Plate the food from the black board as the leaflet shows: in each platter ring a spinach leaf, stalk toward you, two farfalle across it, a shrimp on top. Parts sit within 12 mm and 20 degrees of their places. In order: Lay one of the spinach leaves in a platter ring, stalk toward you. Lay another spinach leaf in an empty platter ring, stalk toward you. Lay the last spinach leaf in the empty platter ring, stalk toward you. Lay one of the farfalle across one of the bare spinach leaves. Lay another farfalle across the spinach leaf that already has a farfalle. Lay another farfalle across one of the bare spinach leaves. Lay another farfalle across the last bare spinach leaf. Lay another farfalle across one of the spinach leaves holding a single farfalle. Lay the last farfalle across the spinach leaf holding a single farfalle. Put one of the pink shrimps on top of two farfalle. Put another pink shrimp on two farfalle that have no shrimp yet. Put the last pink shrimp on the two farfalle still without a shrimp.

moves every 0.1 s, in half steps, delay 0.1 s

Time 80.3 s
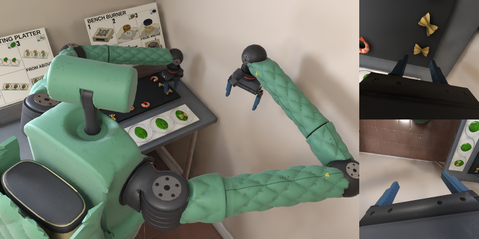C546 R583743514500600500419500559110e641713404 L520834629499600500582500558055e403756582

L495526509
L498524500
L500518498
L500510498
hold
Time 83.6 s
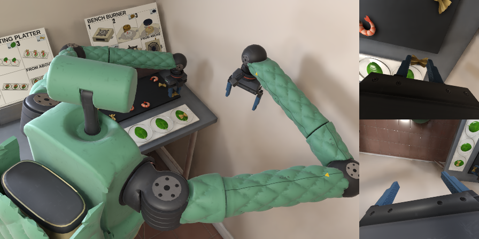C546 R583743514500600500419500559110e641713404 L527830608500600501583500556041e404756582

L526508418498502500500e532518495
L521510433
L515512447500502500500
L510510464
L504506477
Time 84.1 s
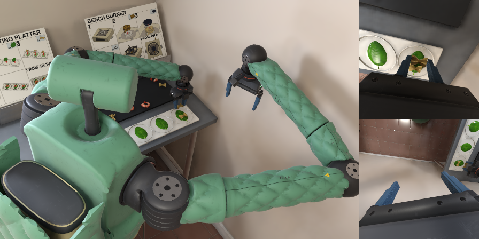C546 R584743514500600500419500559110e641713404 L533833593500600501583500555041e408759582

L500502490
hold
hold
hold
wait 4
L498514498
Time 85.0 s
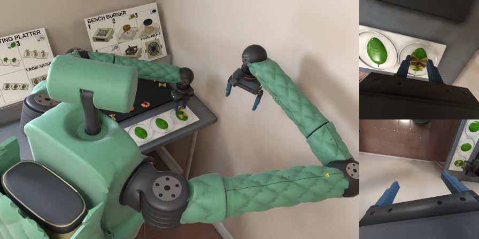C546 R584743514500600500419500559110e641713404 L533833591500600500583500555041e408760581

L496530499
L498530498
L500516500
L500506498
hold
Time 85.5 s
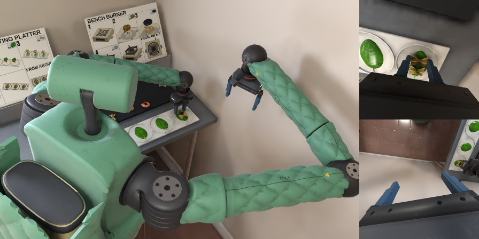C546 R584743514500600500419500559110e641713404 L533839592500600500583500555041e408763581

hold
hold
L498496498500500500514
hold
hold
hold
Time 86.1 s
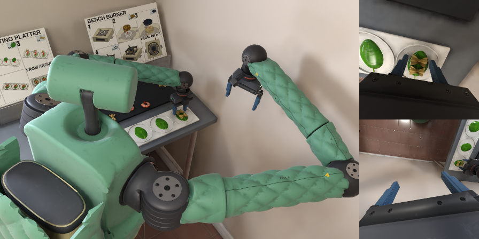C546 R584743514500600500419500559110e641713404 L533839591500600500583500555055e408763581

hold
L498496498
L498490498
L498478500
L495468507500504498500
L490458522500508498500
L478460546500516500500
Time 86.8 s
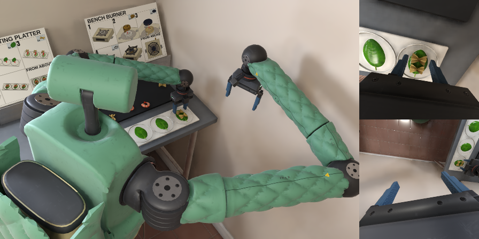C546 R584743514500600500419500559110e641713404 L533835593500600500584500554055e407760581

L465468577500524500500e491474508
L454482597500532500500e491476508
L451492606500534500500e495484505
L450496610500536500500e496490503
L452496608500536500500e502492502
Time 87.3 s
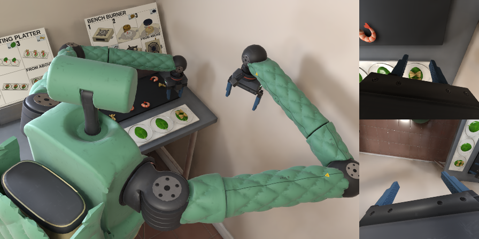C546 R584743514500600500419500559110e641713404 L523830615500600500595500531055e400754583

L453498602502534500500e509494503
L459502590502530500500
L466508573502524500500
L475512557502518500500
L480520540502514500500
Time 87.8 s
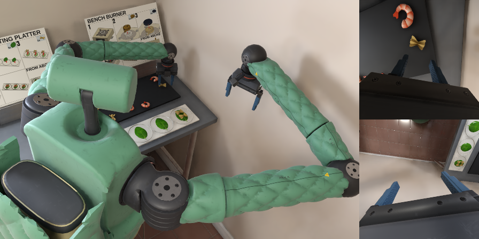C546 R583743514500600500419500559110e641713404 L512832639500600500600500504055e399752583

L486524527500510500500
L492526514
L498526502
L500522498
L499512496
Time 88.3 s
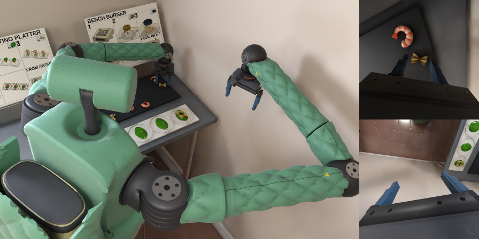C546 R583743514500600500419500559110e641713404 L509839644500600499600500498055e401756582

L500504498
hold
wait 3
L499496496
L501496496
L501496496
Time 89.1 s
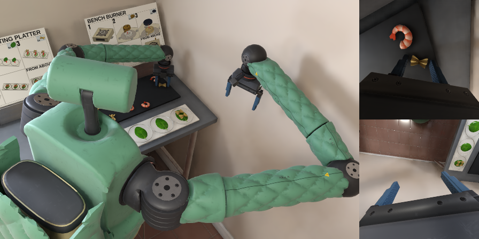C546 R583743514500600500419500559110e641713404 L509840644500600500600500499055e401756582

hold
hold
L500496498500500500482
hold
hold
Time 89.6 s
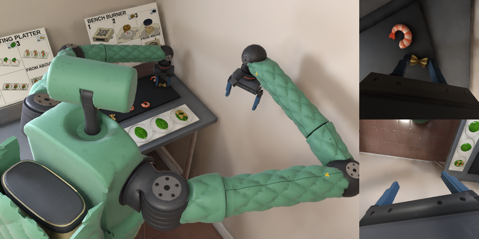C546 R583743514500600500419500559110e641713404 L510840644500600500600500499041e401756582

hold
hold
L499496496502500500495
hold
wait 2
L500482498
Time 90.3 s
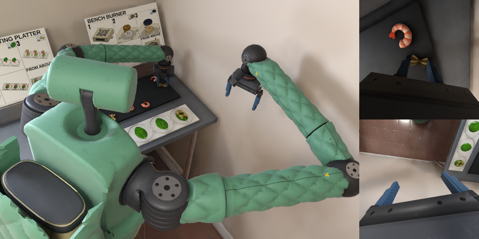C546 R583743514500600500419500559110e641713404 L510840644500600500600500499041e401756582

L499468496e519490503
L498454478500496500500e507484505
L496452454498488500500
L493462414498478500500
L494472381500472500500
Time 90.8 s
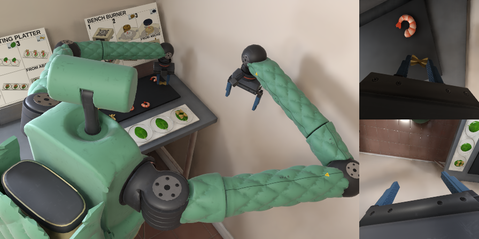C546 R583743514500600500419500559110e641713404 L510831634500600500600500507041e394752583

L492488361500468500500e466508494
L492496349498464500500e475510494
L493500351498462500500
L493500355498464500500
L496502369498468500500
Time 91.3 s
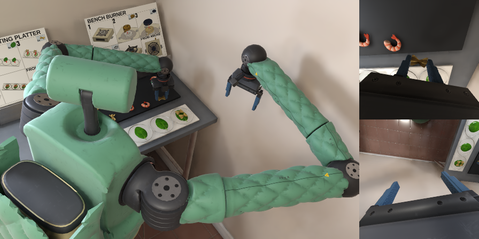C546 R583743514500600500419500559110e641713404 L508830598501600501593499538041e383754581

L494508383498472500500
L495512410498478500500
L495516426498482500500
L498510452500488500500
L499506468500492500500
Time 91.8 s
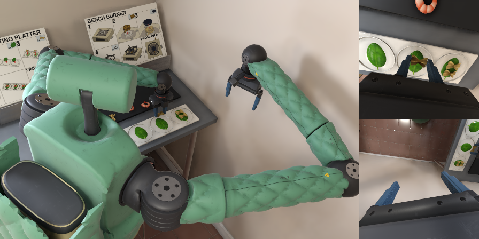C546 R583743514500600500419500559110e641713404 L507833575500600500584500555041e382759579

hold
L499498494
hold
hold
L500514498
L500530498e518512499
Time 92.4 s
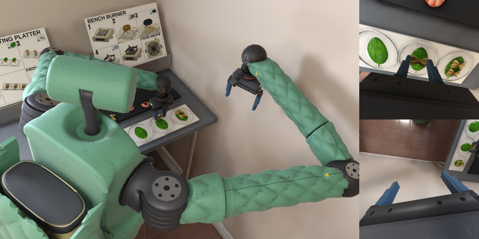C546 R583743514500600500419500559110e641713404 L507835574500600500583500556041e382760579

L500530498
L500516500
hold
L500500498
hold
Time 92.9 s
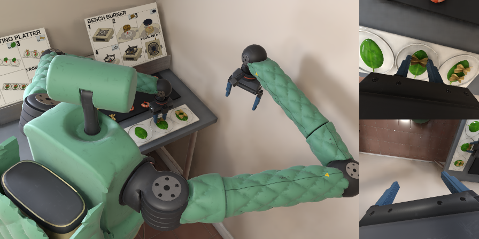C546 R583743514500600500419500559110e641713404 L507840574500600500583500556041e383761578

hold
hold
hold
hold
L498498498
hold
hold
hold
L500496498500500500514
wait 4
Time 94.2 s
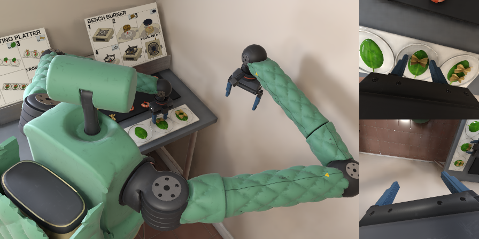C546 R583743514500600500419500559110e641713404 L507839574500600500583500556055e383761578

L498496498
L498490498
L500480498
L490468504
L474458513
L445458532502502502500
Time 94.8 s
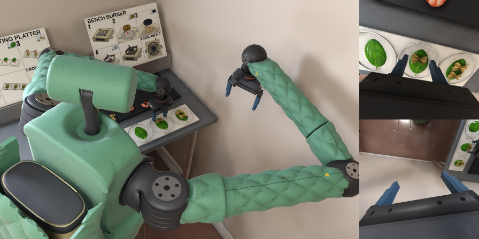C546 R584743514500600500419500559110e641713404 L505834575500600500583500556055e380759578

L411470550505504503500
L389484564505504503500
L376492570503504504500e407464479
L374496572503504504500e408462475
L377496574505504503500e412466471
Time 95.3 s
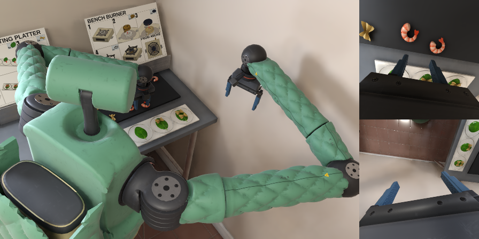C546 R583743514500600500419500559110e641713404 L477830592498600503585500553055e355749573

L378496572505504503500e422470469
L378498570505506503500e423470467
L387500564504504501500
L397502560505504503500
L417506547505504503500
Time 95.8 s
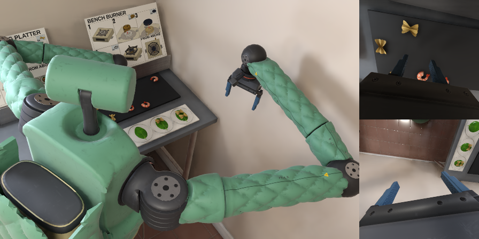C546 R583743514500600500419500559110e641713404 L446831609496600507587500549055e334740563

L435512538
L452518529
L472524515502502502500
L483526507
L494524501502500500500
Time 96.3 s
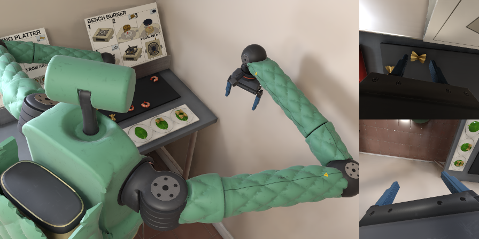C546 R583743514500600500419500559110e641713404 L434837616495599509588500548055e329740560

L498518498
L501512496
L501506496
hold
L500498498
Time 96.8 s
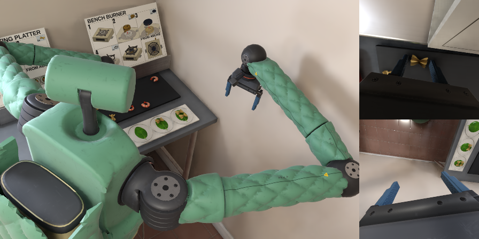C546 R583743514500600500419500559110e641713404 L434840616495599509588500548055e329741560

hold
hold
L500496498500500500482
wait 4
L501496496500500500495
hold
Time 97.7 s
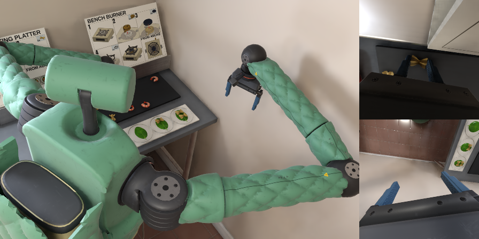C546 R583743514500600500419500559110e641713404 L434840616495599509588500548041e329741560

hold
L500496498
L500488498
L500476498
L507462491
L516454477
